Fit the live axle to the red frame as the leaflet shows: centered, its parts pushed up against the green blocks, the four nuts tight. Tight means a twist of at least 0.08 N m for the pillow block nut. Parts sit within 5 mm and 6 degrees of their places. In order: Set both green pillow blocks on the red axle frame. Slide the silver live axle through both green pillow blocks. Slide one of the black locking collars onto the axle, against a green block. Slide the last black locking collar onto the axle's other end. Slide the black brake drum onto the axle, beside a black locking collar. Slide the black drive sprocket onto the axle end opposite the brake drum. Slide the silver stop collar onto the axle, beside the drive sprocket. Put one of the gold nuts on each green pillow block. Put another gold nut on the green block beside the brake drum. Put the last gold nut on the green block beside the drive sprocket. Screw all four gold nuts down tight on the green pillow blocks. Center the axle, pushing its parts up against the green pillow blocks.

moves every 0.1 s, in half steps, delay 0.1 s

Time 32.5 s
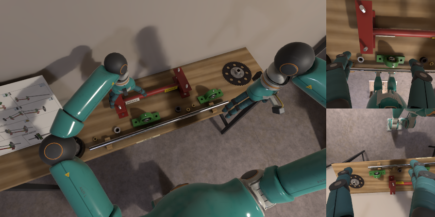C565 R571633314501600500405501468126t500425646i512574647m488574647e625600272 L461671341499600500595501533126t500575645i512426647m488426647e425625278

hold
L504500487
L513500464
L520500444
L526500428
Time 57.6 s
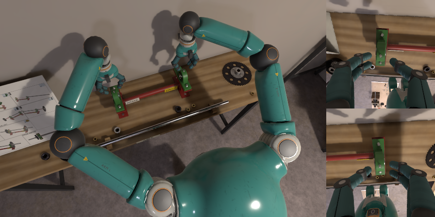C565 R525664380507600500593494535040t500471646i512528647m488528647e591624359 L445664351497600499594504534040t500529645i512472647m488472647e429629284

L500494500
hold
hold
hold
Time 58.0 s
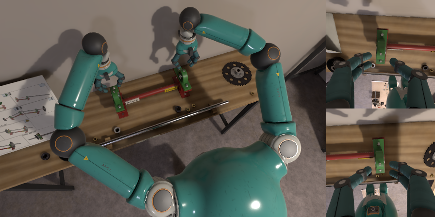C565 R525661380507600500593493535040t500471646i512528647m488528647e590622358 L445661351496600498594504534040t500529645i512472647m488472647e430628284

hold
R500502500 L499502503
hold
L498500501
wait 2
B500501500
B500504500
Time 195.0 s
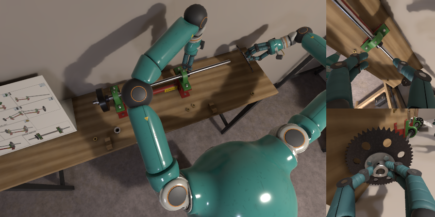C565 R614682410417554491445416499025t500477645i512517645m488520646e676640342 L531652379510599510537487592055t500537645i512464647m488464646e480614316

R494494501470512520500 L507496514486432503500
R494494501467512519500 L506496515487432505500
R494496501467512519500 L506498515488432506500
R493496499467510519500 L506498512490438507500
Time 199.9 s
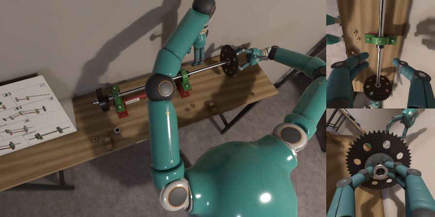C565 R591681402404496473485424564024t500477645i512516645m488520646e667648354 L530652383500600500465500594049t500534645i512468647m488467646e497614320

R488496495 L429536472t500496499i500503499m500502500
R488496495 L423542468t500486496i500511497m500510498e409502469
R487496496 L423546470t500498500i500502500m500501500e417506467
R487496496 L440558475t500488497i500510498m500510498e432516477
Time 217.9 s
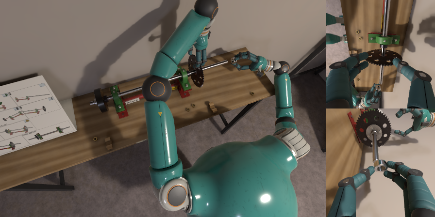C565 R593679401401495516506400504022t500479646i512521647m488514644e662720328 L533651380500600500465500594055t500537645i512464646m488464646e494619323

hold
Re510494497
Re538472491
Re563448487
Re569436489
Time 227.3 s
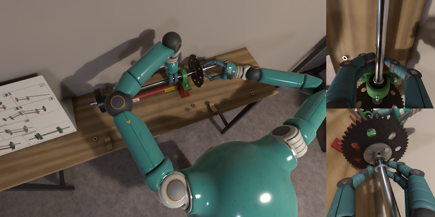C565 R552681389401507516502412547028t500476646i512525647m488518644e676663346 L508681375500600500465500594020t500518644i512480647m488480647e463634317

Lt500503501
hold
R504500498t500496500i500503500m500505501 L500498500t500506501i500496500m500496500
R522494495501500497500t500494500i500506500m500508501 L500480500t500509500i500492500m500493500
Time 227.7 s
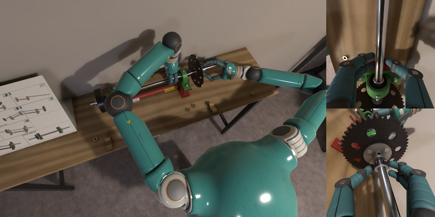C565 R552681389401507516502412547037t500472646i512527647m488525646e676663346 L508681375500600500465500594024t500520645i512480647m488480647e463634317

R543482491501498493500m500507500 L500458500m500493500
R550458487502494483500 L502438499
R542438489506490472500 L502432499
R525438505507490469500 L500444500
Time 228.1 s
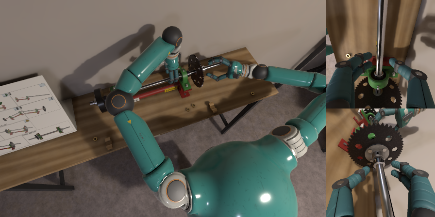C565 R560677387402513514495411546048t500467646i512532647m488532647e680652341 L508673375500600500465500594039t500529645i512472647m488473647e464630317

R512450523504490473500 L500462500
R502456539504488473500 L501476502
R491456557504484469500
R486460564504486469500
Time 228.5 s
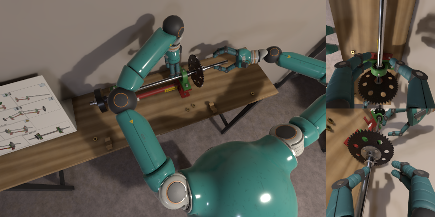C565 R563667390406534507472413540049t500466646i512533647m488533646e678644341 L508664375500600500465500594040t500529645i512472647m488472647e467626316

R487468557502488474500
R490478537501492481500
R495490516500496491500
hold
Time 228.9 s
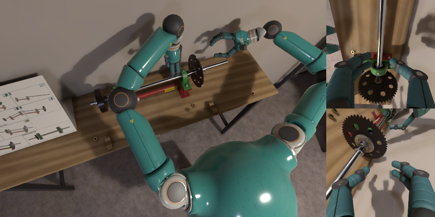C565 R561660402415552499451420534049t500466646i512533647m488533646e666646354 L508664375500600500465500594040t500529645i512472647m488472647e467626316

hold
hold
hold
L506500481
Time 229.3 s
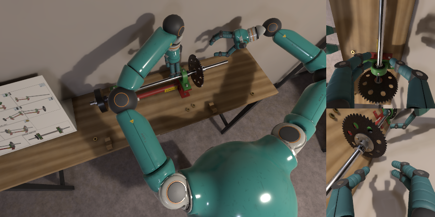C565 R561660402415552499451420534049t500466646i512533647m488533646e666646354 L508664375500600500465500594040t500529645i512472647m488472647e467626316

L514500461
L520498440
L527500427e472484472
L530500419
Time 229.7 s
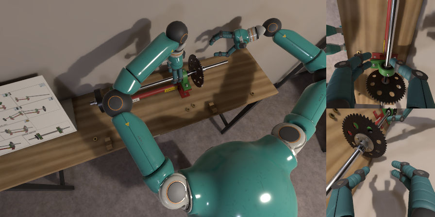C565 R561660402415552499451420534049t500466646i512533647m488533646e666646354 L511664366500600500465500594040t500529645i512472647m488472647e463626314

L531500416
L529500422
L525500431
L520500447
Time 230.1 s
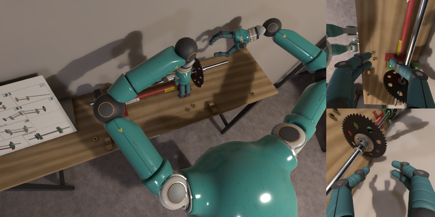C565 R561660402415552499451420534049t500466646i512533647m488533646e666646354 L518664347500600500465500594040t500529645i512472647m488472647e457622307

L514500466
L507500483
hold
hold
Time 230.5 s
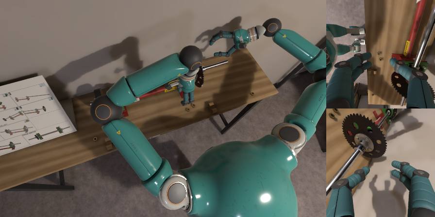C565 R561660402415552499451420534049t500466646i512533647m488533646e666646354 L520664342500600500465500594040t500529645i512472647m488472647e457621306

hold
B500499500
B500496500
B501492500
B502488500
B502484500
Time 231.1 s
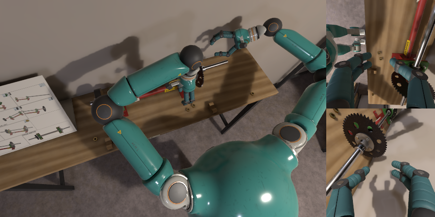C565 R562660403415552499451420534049t500466646i512533647m488533646e668646355 L521664343500600500465500594040t500529645i512472647m488472647e458621306

B502480500
B502476500
B503473500
B503470501
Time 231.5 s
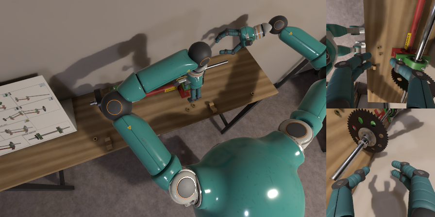C565 R570660407415552499451420534049t500466646i512533647m488533646e675646359 L529664346500600500465500594040t500529645i512472647m488472647e466621310

B503468501
B504466500
B504464500
B504462501
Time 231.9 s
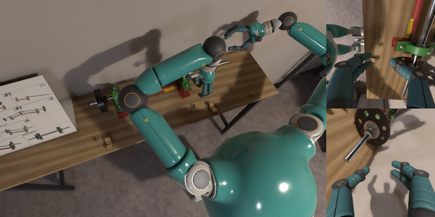C565 R582660413415552499451420534049t500466646i512533647m488533646e687646365 L541664352500600500465500594040t500529645i512472647m488472647e478621316

B504461501
B504461500
B504462500
B504462501
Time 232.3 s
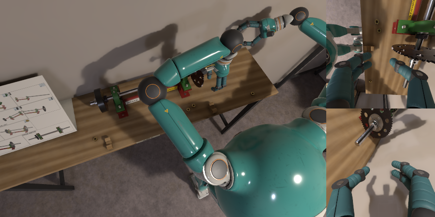C565 R597660420415552499451420534049t500466646i512533647m488533646e702646372 L556664360500600500464500593040t500529645i512472647m488472647e493621323

B504463501
B504465500
B503467500
B503469501
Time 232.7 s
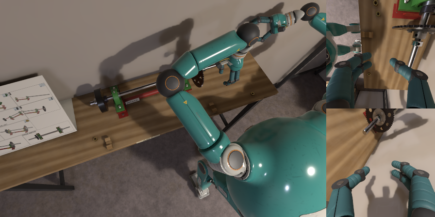C565 R611660427415552499451420534049t500466646i512533647m488533646e716646380 L570664367500600500464500593040t500529645i512472647m488472647e507621330

B503472501
B503475500
B502478500
B502482500
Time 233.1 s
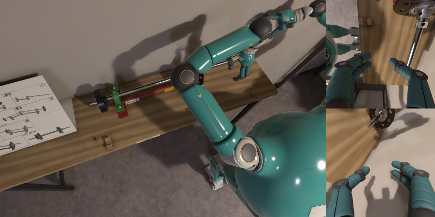C565 R622660433415552499451420534049t500466646i512533647m488533646e727646385 L581664373500600500464500593040t500529645i512472647m488472647e518621336

B501486500
B501490500
B501494500
hold
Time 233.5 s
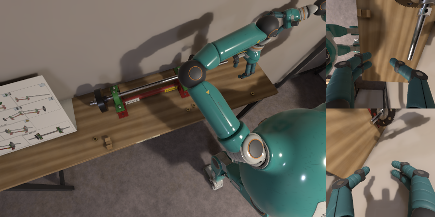C565 R627660436415552499451420534049t500466646i512533647m488533646e733646388 L587664375500600500464500593040t500529645i512472647m488472647e524621338

hold
hold
hold
hold
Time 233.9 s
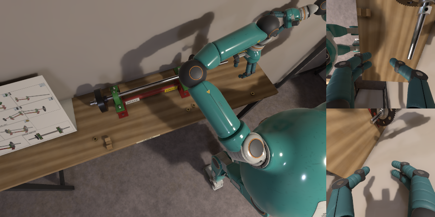C565 R628660436415552499451420534049t500466646i512533647m488533646e733646388 L587664376500600500464500593040t500529645i512472647m488472647e524621339

Lt500501501m500499500
Lt500509503i500491502m500491502
Lt500521504i500476503m500477503
Lt500538501i500462501m500462501
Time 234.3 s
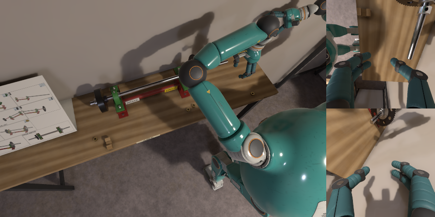C565 R628660436415552499451420534049t500466646i512533647m488533646e733646388 L587664376500600500464500593049t500534647i512468648m488468648e524621339

Lt500537498i500463498m500463498
Li500475496m500474496
Lt500513497
Lt500505498m500495499
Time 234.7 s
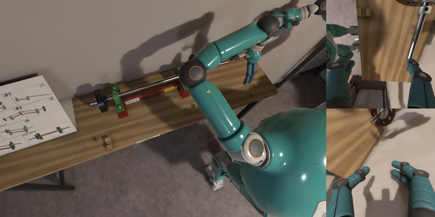C565 R628660436415552499451420534049t500466646i512533647m488533646e733646388 L587664376500600500464500593126t500573647i512429648m488429647e524621339

hold
Rt500499500i500501500m500501500
Rt500491502i500508501m500508502
Rt500481504i500522503m500522504
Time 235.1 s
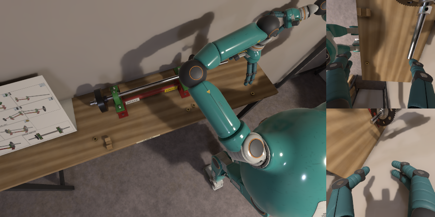C565 R628660436415552499451420534050t500466646i512533647m488533646e733646388 L587664376500600500464500593126t500575645i512426647m488425647e524621339

Rt500465501i500530501m500530502
Rt500467498i500529499m500529499 Lt500499500
Ri500523497m500523497
Rt500489497m500513497
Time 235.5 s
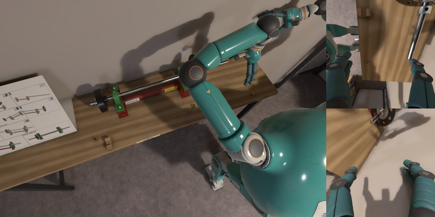C565 R628660436415552499451420534116t500431648i512564649m488564649e733646388 L587664376500600500464500593126t500575645i512426647m488426647e524621339

hold
Rm500502499
R499502494504498498500t500506500i500495500m500495500 L494498497500498500500t500494500i500506500m500506500
R497512477511492490500t500512500i500488500m500489500 L474494489500490500500t500487500i500512500m500512500
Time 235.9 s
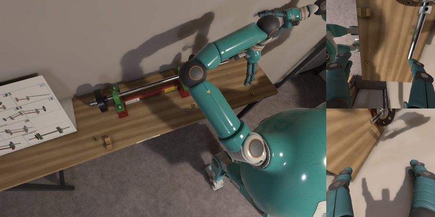C565 R628660436415552499450420534126t500425646i512574647m488573647e733646388 L587664376500600500464500593126t500575645i512426647m488426647e524621339

R494522454521486480500t500512500m500489500 L450488479500482500500t500488500i500512500
R487534428532476470500t500510499i500490499m500490499 L424484467500474500500t500490500i500511500m500510499
R485544411537468463500t500507499i500490499m500490499 L409484460500468500500t500493500i500511500m500510500
R483550403535462459500t500505500i500489500m500490500 L402490459500464500500t500495500i500511500m500511500
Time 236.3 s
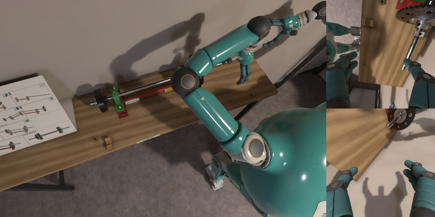C565 R626666424425566499434425511104t500439646i512560647m488560647e734644387 L575661370500600500450500587103t500561646i512441647m488440647e517621331

R484550400535458459500t500505500i500488500m500489500 L402496459498464501500t500495500i500511500m500512500
R484552400532456458500t500506500i500488499m500488499 L402504459498464501500t500494500i500511498m500511500
R485552402528454458500t500508500i500488495m500489496 L404510458500464500500t500493500i500511494m500511496e456516408
R482552401523450458500t500508500i500488489m500488490 L401518457500464500500t500492500i500512489m500512491
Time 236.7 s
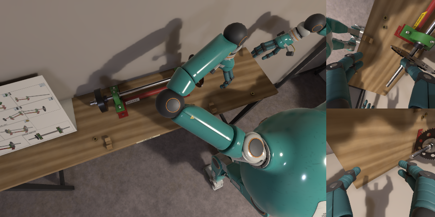C565 R624678404448586500418450471083t500446646i512546646m488546646e729642391 L554661361500600500429500570083t500554646i512454646m488453647e505625313

R482550401521448458500t500508499i500487485m500487485 L404522458498464501500t500492499i500513486m500513485
R485552402516448458500t500509496i500489489m500489488e397488545 L404526460498464501500t500491495i500511489m500511487
R486552404513448460500t500509493i500490494m500490493 L404526460500464500500t500491492i500510494m500510492
R487548410510450463500t500509489i500490498m500490498 L404526460500466500500t500491489i500509498m500510497
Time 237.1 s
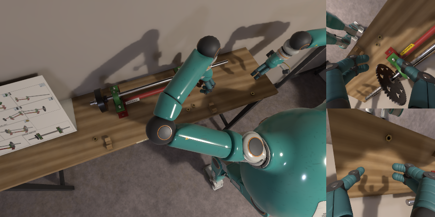C565 R622689383477597499426482436057t500456644i512530632m488531632e711641400 L533666352501600500413501549057t500544643i512470632m488469632e498630293

R486540422506458468500t500512487i500494499m500494499 L404528460499466503500t500488487i500506499m500506499
R492530446501470477500t500511490i500495499m500494499 L404528460499466503500t500490491i500505500m500505500
R496518466499482485500t500509495 L404526460500464500500t500492495i500503500m500504500
R499508485t500506499i500498500 L404526460500464500500t500494499m500503500
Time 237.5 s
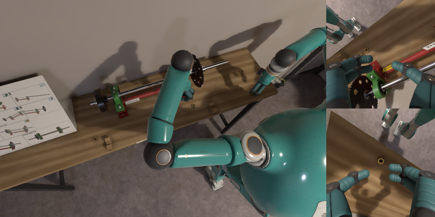C565 R620697369498600501444500417036t500470630i512523631m488523631e688640405 L512672343500600500403500525036t500530630i512477631m488477631e496635276

R498502496499498498500t500505500 L405528461501464502500t500494500
Rt500504500m500501500 L404528460501464502500t500496500e509514452
R500500500t500506498i500498499m500498499 L404526460500466500500t500495499i500502499m500502499
Rt500501500i500499500m500500501 L404526460500466500500t500499500i500501500m500501500
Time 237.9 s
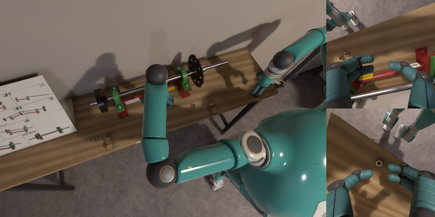C565 R620697368500600500446500416029t500476629i512521631m488522630e685640406 L492677334501600500400501498028t500524629i512479631m488479631e498638263

Rt500503499i500497499m500496499 L404528460499464503500t500497499i500503499m500503499
Rt500500501i500501501m500500501 L404528460499464503500t500499500i500499500m500499500
L404528460498466501500
L404526460500466500500t500500501
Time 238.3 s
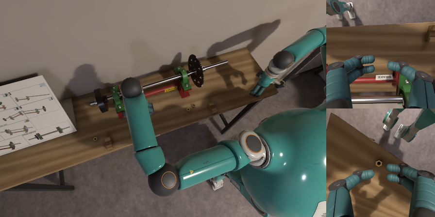C565 R620697368500600500446500416024t500478629i512520630m488520630e685640406 L471683325501600500404501472024t500522629i512480630m488480630e500639258

Ri500501500m500501500 L404526460501464502500e497506504
L404528460501464502500e493508513
L405528461499466503500
L404528460499466503500
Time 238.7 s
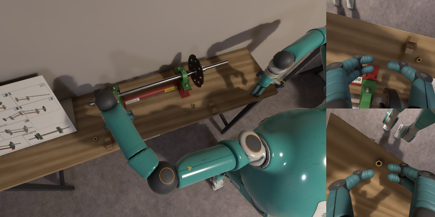C565 R620697368500600500446500416026t500478630i512521631m488521631e685641406 L451689316501600500415501448026t500522630i512479630m488479630e499639259

L406528459500464500500
L407526460500466500500
L413524464499468503500
L432520473499474503500
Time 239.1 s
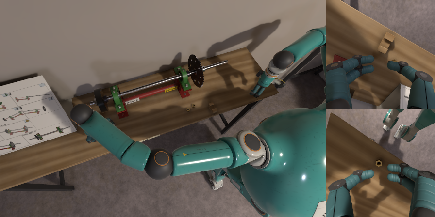C565 R620697368500600500446500416026t500478630i512521631m488521631e685641406 L431695307501600500430501428026t500522630i512479630m488479630e496640269

L450514481501482502500
L466510486500488500500
L477506491498492501500
hold
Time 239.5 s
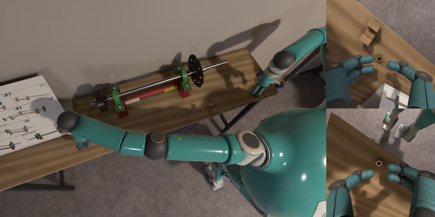C565 R620697368500600500446500416026t500478630i512521631m488521631e685640406 L421698303501600500440501420026t500522630i512479630m488479630e493644284

hold
hold
hold
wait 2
R500502500500488500500 L495512507500492500500
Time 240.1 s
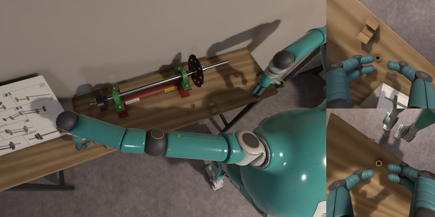C565 R620697368500600500446500416026t500478630i512521631m488521631e685641406 L420698303500600500441500419026t500522630i512479630m488479630e493646287

R501504502500474500500 L490524516500482500500e497538560
R499506503500468500500 L491536518500484500500e497540551
R499506503501466502500 L495542512e497522506
R500506500501464502500 L498538501e496506479
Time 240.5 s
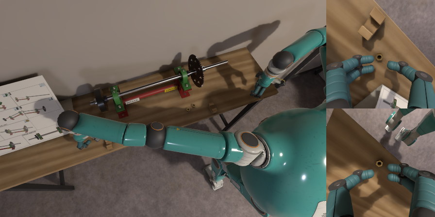C565 R620698368500600500462500407026t500478630i512521631m488521631e685642406 L419704306500600500449500414026t500522630i512479630m488479630e492652295

R503508501500464500500 L500530500e501502479
R501510502500468500500 L500518500e500502491
R501514502500474500500
R501524502500484500500 L501506502500500500500
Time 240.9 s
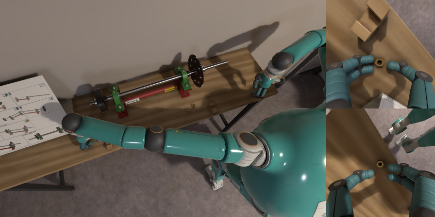C565 R620700368500600500484500401026t500478630i512521631m488521631e685644407 L419709306500600500449500414026t500522629i512479630m488479630e492652292

R500536500 Li500500501
R500536500 Lt500501501m500500501
R498530501
R498520501
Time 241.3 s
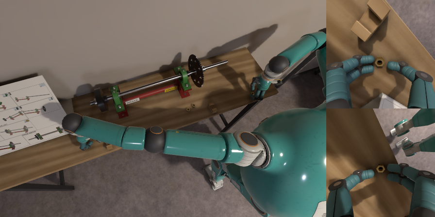C565 R621706368500600500491500400026t500478630i512521631m488521631e685649407 L419709306500600500449500414026t500522629i512479630m488479630e492652291

hold
hold
R500504500 L498506501
Rt500504500i500496500m500496500 Lt500496501i500503501m500504501
